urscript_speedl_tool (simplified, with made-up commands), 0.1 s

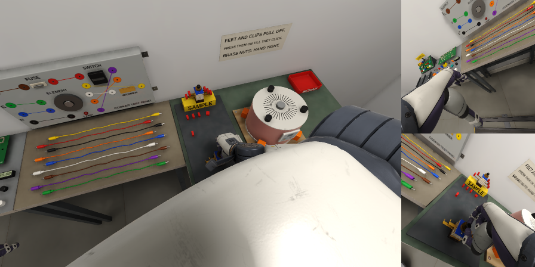R 78 662 291, -5 100 1, -28 -2 96, 2, tips 16 36 106, 18 60 108, 6 45 62, -10 43 56, -22 42 50. L -465 593 -56, 0 100 0, 56 0 -83, 96, tips 15 12 123, 21 -106 124, 4 -106 125, -13 -107 122, -28 -104 102. Base. Head -34 60. Camera 1525, 0 87 50, 100 0 0

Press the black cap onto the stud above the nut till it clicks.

right: speedl(in_tool([0.000, 0.000, 0.000, 0.00, 0.00, 0.00]), a=5)
right: rq_move(237)
right: set_thumb([-0.001, -0.015, 0.000])
right: set_index([0.000, 0.000, 0.000])
right: set_middle([0.000, 0.000, 0.000])
right: set_ring([0.000, 0.000, 0.000])
right: set_little([0.000, 0.000, 0.000])
left: speedl(in_tool([0.000, 0.000, 0.000, 0.00, 0.00, 0.00]), a=5)
left: rq_move(0)
left: set_thumb([0.000, 0.000, 0.000])
left: set_index([0.000, 0.000, 0.000])
left: set_middle([0.000, 0.000, 0.000])
left: set_ring([0.000, 0.000, 0.000])
left: set_little([0.000, 0.000, 0.000])
set_base([0.000, 0.000, 0.00])
set_head([0.00, 0.00])
